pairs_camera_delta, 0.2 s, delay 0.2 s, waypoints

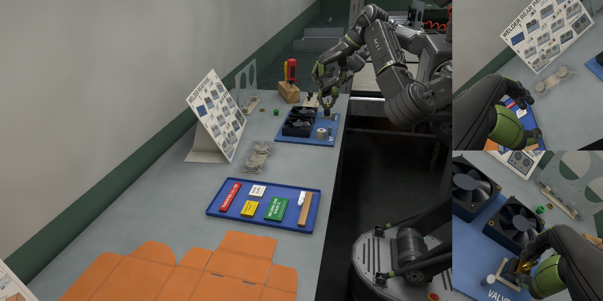R 475 -216 1646, 4 89 45, -95 -11 30, 18, tips 15 29 124, 24 61 125, 6 62 125, -10 43 56, -22 41 51. L 331 -215 1118, 8 88 47, 94 10 -33, 38, tips 14 -20 125, 24 -73 126, 6 -73 125, -10 -40 66, -21 -39 59. Base. Camera 690, -7 -88 -47

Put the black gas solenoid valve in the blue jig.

R: position x=+2 y=+4 z=+0 rotation rx=+3.7 ry=-1.4 rz=+2.2 grip=-14 thumb thumb_x=+5 thumb_y=+33 thumb_z=-14 index index_x=-3 index_y=-17 index_z=-7 middle middle_x=-1 middle_y=-17 middle_z=-8 ring ring_x=+0 ring_y=+0 ring_z=+0 little little_x=+0 little_y=+0 little_z=+0 | L: position x=-1 y=+1 z=+0 rotation rx=+0.1 ry=+0.1 rz=-0.3 thumb thumb_x=+0 thumb_y=+0 thumb_z=+0 index index_x=+0 index_y=+0 index_z=+0 ring ring_x=+0 ring_y=+0 ring_z=+0 little little_x=+0 little_y=+0 little_z=+0 | base forward=+0 left=+0 turn_left=+0.0
